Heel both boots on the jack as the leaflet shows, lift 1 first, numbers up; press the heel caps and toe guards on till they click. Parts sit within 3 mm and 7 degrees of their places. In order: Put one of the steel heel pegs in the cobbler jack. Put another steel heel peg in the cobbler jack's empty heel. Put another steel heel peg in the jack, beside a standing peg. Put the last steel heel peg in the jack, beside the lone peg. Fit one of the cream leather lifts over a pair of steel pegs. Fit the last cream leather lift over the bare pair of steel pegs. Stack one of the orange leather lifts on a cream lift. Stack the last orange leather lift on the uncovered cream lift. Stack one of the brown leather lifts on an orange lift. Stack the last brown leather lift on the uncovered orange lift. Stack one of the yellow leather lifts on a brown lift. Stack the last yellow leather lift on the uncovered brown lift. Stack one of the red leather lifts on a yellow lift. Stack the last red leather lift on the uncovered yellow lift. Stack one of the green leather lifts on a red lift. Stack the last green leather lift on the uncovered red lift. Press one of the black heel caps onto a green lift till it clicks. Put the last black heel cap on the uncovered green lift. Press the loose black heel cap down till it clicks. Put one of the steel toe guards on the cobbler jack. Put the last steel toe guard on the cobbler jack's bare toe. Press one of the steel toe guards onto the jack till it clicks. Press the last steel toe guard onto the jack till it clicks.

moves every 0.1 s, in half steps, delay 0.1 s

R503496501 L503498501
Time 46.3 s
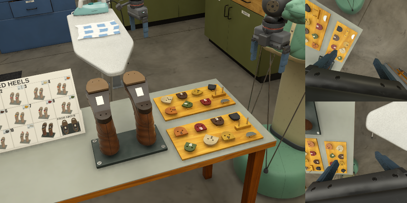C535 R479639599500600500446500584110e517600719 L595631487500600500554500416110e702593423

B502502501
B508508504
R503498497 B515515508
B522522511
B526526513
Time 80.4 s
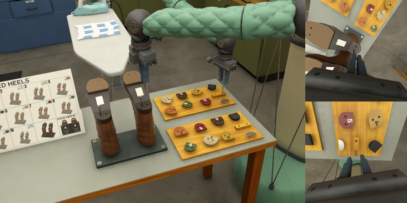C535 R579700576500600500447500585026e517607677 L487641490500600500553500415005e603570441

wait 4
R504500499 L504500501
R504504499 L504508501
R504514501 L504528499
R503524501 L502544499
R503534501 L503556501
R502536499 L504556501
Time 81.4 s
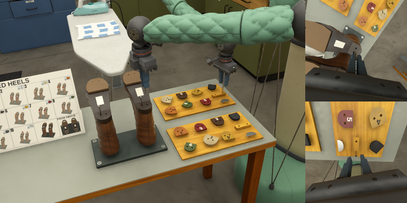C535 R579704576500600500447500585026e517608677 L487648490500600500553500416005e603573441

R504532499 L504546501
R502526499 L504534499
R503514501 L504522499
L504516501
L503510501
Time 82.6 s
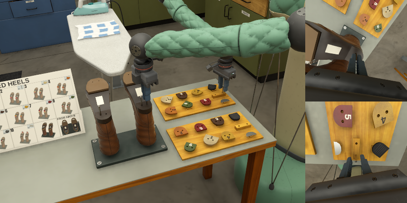C535 R579711576500600500447500585026e519612676 L487662490500600500553500415005e603580444

hold
R504498501
hold
hold
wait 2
R502492499 L503498501500500500515
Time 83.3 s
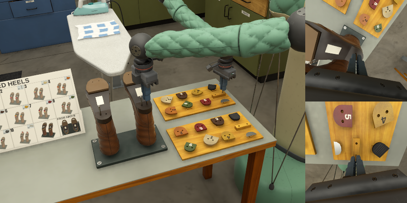C535 R579711576500600500447500585005e519612676 L487662490500600500553500415005e603580444

R502482499
R502458499
R500434500 L504496499
R491410493 L504484499
R477396483 L506468500
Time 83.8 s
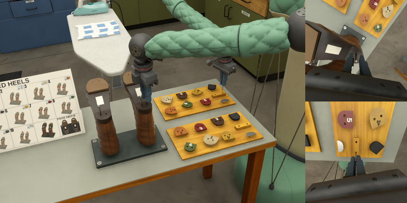C535 R579701576500600500447500585005e518608677 L487662490500600500553500415020e603580444

R452392468e469436496 L513448500500498500500
R429390458 L525438499500496500540
R414390450 L551452501500490500540
R406390453 L578480499500484500540
R403392456 L597510499500482500540
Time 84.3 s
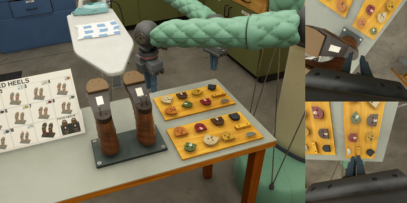C535 R562674567500600500447500585005e511593677 L494651491500600500558500418035e607575438

R400390458 L609536501500480500527
R398392458e482436496 L613566502502478499500
R396398459e483442487 L613588500502478499500
R395418457 L613604500499478498500
R401444455 L609606501499478498500
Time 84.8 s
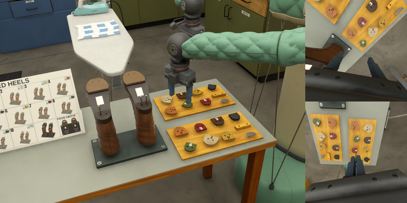C535 R535647556500600500447500585005e506576677 L522666491500600500572500431072e624581424

R405470454 L610606503502478499500
R405484449 L609606501500478500500
R409494443e481500443 L592604501500480500500
R410496439e481502435 L570600500500480500500
R417498434e480504428 L542580500500484500500
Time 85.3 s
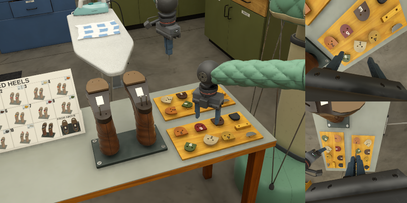C535 R509641542501600500447500585005e503572669 L547694491500600500584500446072e641597419

R418498432 L522558501500488500500
R423498428 L506530500500492500500
R428498424 L504512501
R430498419
R433496416
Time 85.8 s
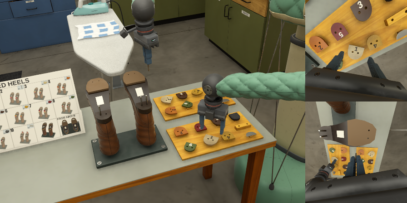C535 R488642524501600500447500585005e499573652 L551706491501600500588499453072e645605420

R434496411
R436496411
R433498409
R434498411
R433498414
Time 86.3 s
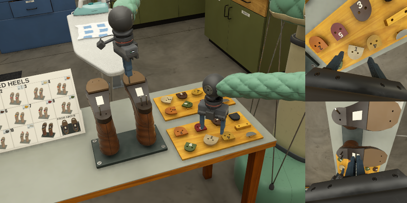C535 R470641501501600500447500585005e497574628 L551705491500600500588500453072e645604420

R431496416
R433496426
R438496433
R453498453
R472498470
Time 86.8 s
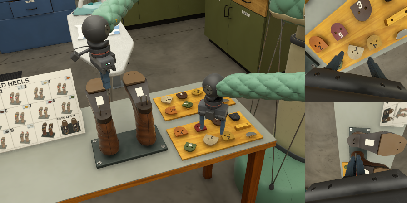C535 R452641481501600500447500585005e499574602 L551705491500600500588500453072e645604420

R488498490
hold
hold
hold
R502498499
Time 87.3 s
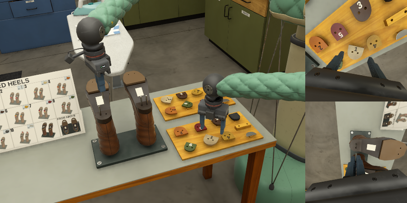C535 R449641479500600500447500585005e501573596 L551705491500600500588500453072e645604420

hold
hold
hold
R504494501
hold
hold
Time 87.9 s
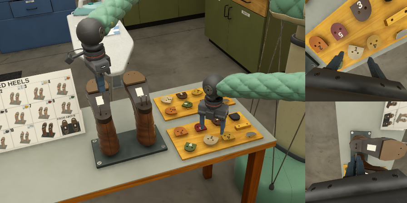C535 R449642479500600500447500585005e501573596 L551705491500600500588500453072e645604420

hold
R503496501
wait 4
R504500501 L501500502
R504508501 L500504500
R503528501 L500516500
R503544501 L500526500500502500500
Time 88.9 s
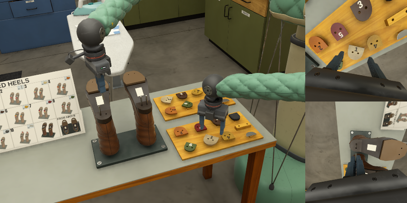C535 R449643479500600500447500585005e501574596 L551706491500600500588500453072e645605420

R503556501 L501536502
R503554501 L502538499
R504546501 L503536501
R504534501 L502528499
R504520499 L503514501
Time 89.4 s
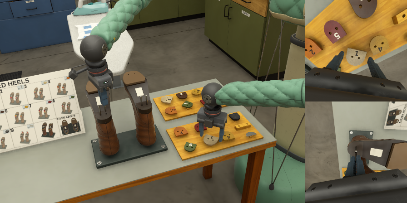C535 R449657479500600500447500585005e502580594 L550716491501600500588499452072e644609423

R503514501 L504504501
R503510501
R503510501
R504508501
R503504501
